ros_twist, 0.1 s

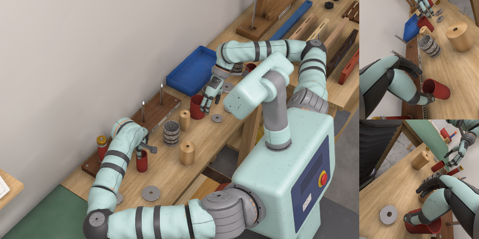R 441 -253 75, 1 1 -100, 7 100 1, 50, tips 12 8 104, 18 71 105, 3 71 105. L 506 63 98, 0 0 -100, -39 92 0, 48, tips 13 -9 104, 18 -69 105, 3 -70 105. Base. Camera -168 884 1350, 38 -58 -72, -82 -57 3

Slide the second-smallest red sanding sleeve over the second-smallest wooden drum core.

right_twist: {linear: {x: -0.034, y: -0.045, z: -0.106}, angular: {x: -0.02, y: -0.03, z: 0.14}}
right_gripper: {position: 0.050}
right_thumb: {thumb_x: 0.000, thumb_y: 0.000, thumb_z: 0.000}
right_index: {index_x: 0.000, index_y: 0.000, index_z: 0.000}
right_middle: {middle_x: 0.000, middle_y: 0.000, middle_z: 0.000}
left_twist: {linear: {x: 0.000, y: 0.000, z: 0.000}, angular: {x: 0.00, y: 0.00, z: 0.00}}
left_gripper: {position: 0.049}
left_thumb: {thumb_x: 0.000, thumb_y: 0.000, thumb_z: 0.000}
left_index: {index_x: 0.000, index_y: 0.000, index_z: 0.000}
left_middle: {middle_x: 0.000, middle_y: 0.000, middle_z: 0.000}
cmd_vel: {linear: {x: 0.000, y: 0.000}, angular: {z: 0.00}}
